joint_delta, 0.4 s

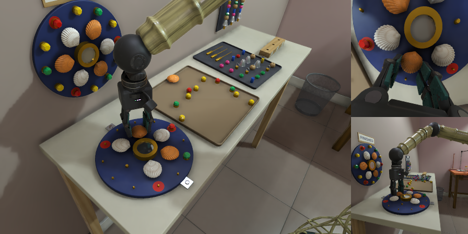R joints 109 10 45 75 -55 -58 -86, 876 -1 31, 0 1 -100, 74 67 1, 45. Torso joints 626. Base. Camera 631 418 523, 21 -70 -69, -93 -35 6

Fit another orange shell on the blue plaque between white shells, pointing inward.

R503497498499497499503515 B500500500
